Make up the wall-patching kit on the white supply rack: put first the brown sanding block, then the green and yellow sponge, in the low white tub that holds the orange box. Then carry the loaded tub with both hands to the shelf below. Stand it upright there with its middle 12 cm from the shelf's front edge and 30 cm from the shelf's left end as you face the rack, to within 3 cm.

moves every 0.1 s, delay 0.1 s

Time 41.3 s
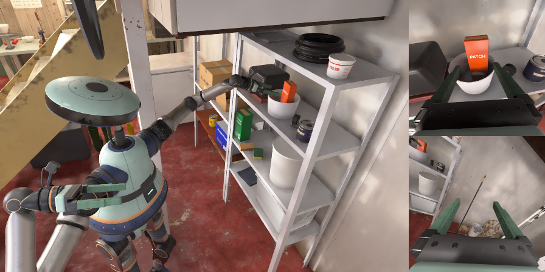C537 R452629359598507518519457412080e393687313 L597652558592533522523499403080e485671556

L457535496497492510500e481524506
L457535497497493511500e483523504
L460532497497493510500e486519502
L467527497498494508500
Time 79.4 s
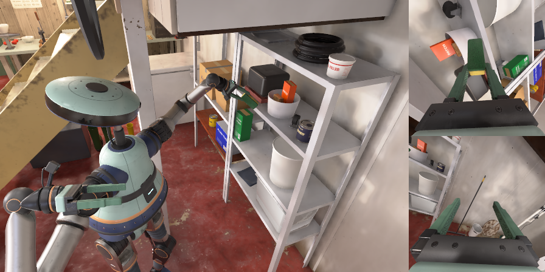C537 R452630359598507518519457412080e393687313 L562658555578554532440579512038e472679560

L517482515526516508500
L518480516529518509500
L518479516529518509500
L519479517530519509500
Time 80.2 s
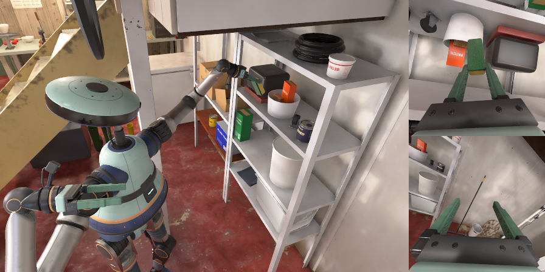C537 R452629359598507518519457412080e393687313 L577642569582548531455520587038e483670557

L509490508516509505500
L504494504508505502500
L501498501
hold
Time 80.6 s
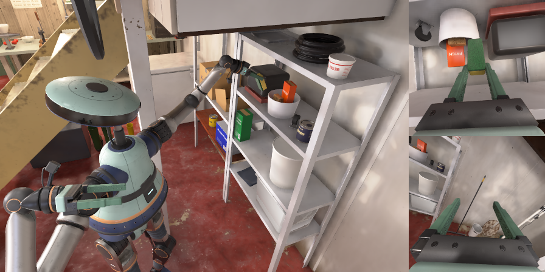C537 R452630359598507518519457412080e393687313 L581638572583547530466500594038e487667554

hold
L512501502500498500500
L524501505499497500500
L532501506499496499500
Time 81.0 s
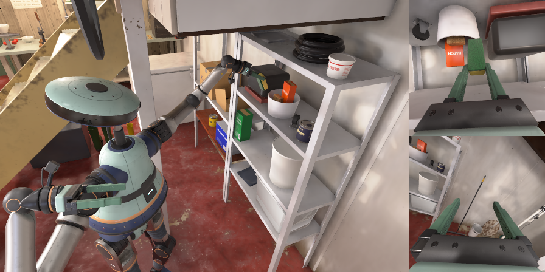C537 R452629359598507518519457412080e393687313 L584638572583547531464501593038e488666554

L537501507498496499500e520484484
L538501508498496499500e521481481
L537502508498495499500
L532509507497496500500
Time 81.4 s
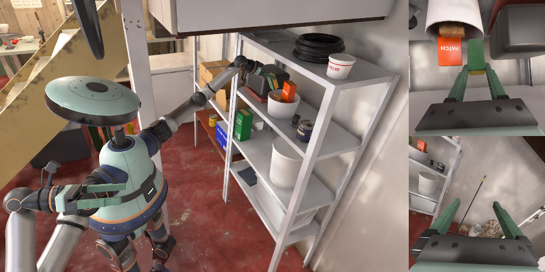C537 R452629359598507518519457412080e393687313 L600639576581547535459504591038e497659547

L526515506495497501500
L518520506494498501500
L511523504494499502500
L507523503494500502500
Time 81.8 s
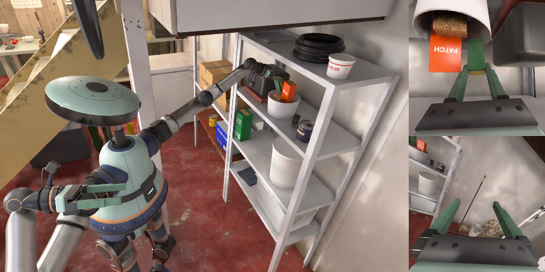C537 R452630359598507518519457412080e394687313 L610646578579551534455510589038e505653537

L506522502494500502500
L505521501495500502500
L505520500496500502500
L503519501497500502500
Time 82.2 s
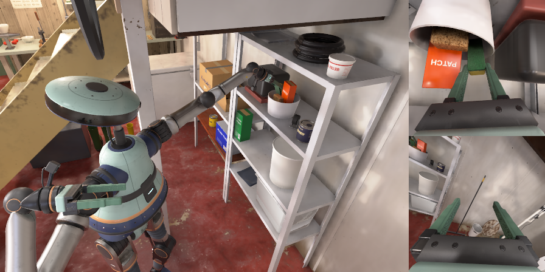C537 R452629359598507518519457412080e393687313 L612655579577556530454516588038e508653535

L503517500497501501500
L502510500498501501500
hold
hold
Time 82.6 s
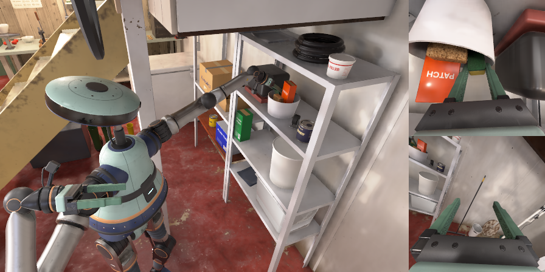C537 R452629359598507518519457412080e393687313 L614662579576559527455518587038e509654533

hold
L499498501500500500521
L498495502
L498494501
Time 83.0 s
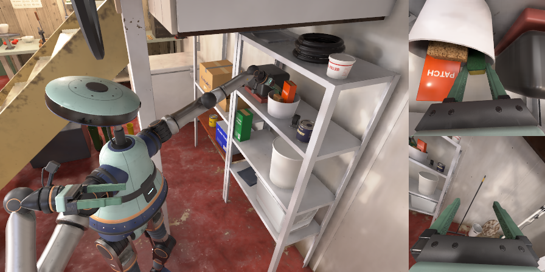C537 R452629359598507518519457412080e393687313 L614661579576559527455518587045e509653533

L498495501
hold
hold
hold
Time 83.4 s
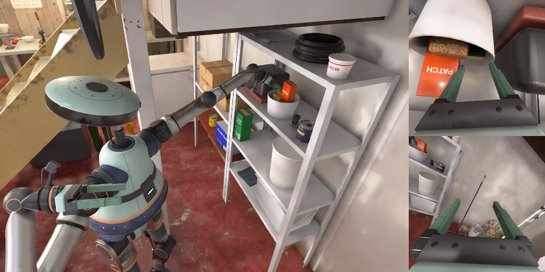C537 R452629359598507518519457412080e393687313 L613660579576559527455518587059e509652532

hold
hold
L501500499
hold
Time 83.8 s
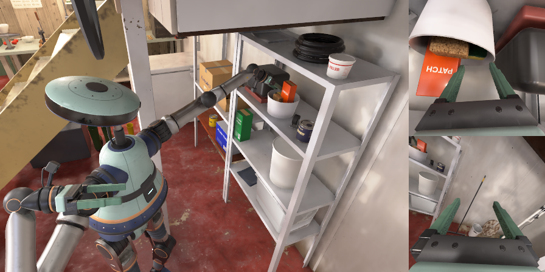C537 R452629359598507518519457412080e393687313 L613659579576559527455518587059e509652532

hold
hold
R510501496500500500460 L494492498
R520502493501499500460 L486484495
R527503491501499500460 L481481494499499500500
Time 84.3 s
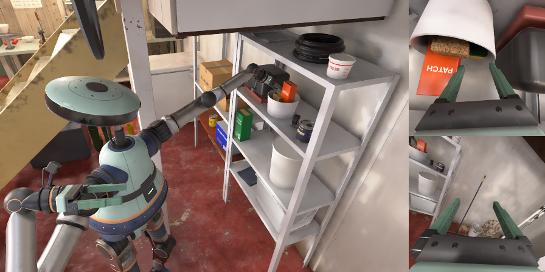C537 R453630359598507518519457412080e394688313 L612658579576559527455518587059e508652533

R531503491501499500460 L480480493498498499500
R537507496502498501460 L480484491496496498500
R541511501502498501462 L479490489493493496500
R544515506502497500500 L479497488490491494500
